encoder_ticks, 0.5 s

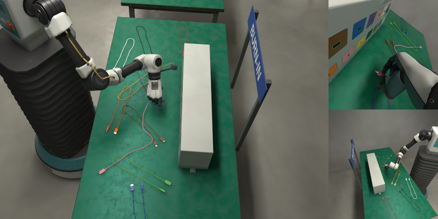R joints -8 38 84 10 -103 143, 235 -576 39, 8 -11 -99, -81 -59 0, 1, tips 18 34 107, 19 54 108, 7 45 62, -10 43 56, -22 41 51. Torso joints 439. Base. Camera -531 -1156 1344, 47 34 -82, 62 -79 3
1961,2483,3006,2162,879,3676,1,18,34,107,19,54,108,7,45,62,-10,43,56,-22,41,51,439,0,0,2048

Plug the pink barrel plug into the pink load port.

2097,2479,2805,2092,995,3597,0,18,42,101,22,41,100,7,45,63,-10,43,56,-21,41,51,439,0,0,2048
